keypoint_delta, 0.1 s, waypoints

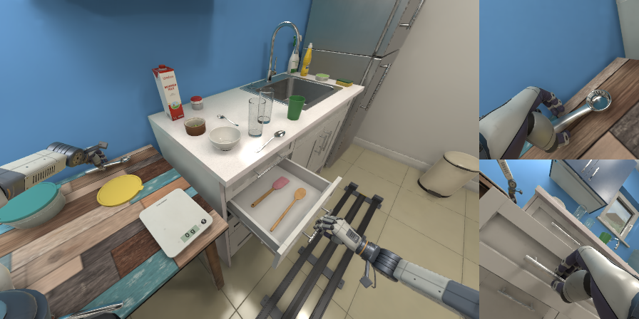R 315 660 337, -52 65 55, -46 -76 47, 0, tips 16 40 123, 21 53 125, 4 55 124, -13 57 121, -28 55 109. L -622 529 574, -2 98 21, 51 19 -84, 36, tips 15 -22 124, 24 -73 126, 6 -73 125, -10 -40 66, -21 -39 59. Base. Head 12 41. Camera 694, 0 66 75, 100 0 0

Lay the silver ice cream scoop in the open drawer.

R500498500500500498500501499t502528486i498486494m500497499r500496498l499496499 L500506499501501497497499504t500501500i500500500m500500500r500500500l500500500 B500500500 E497504
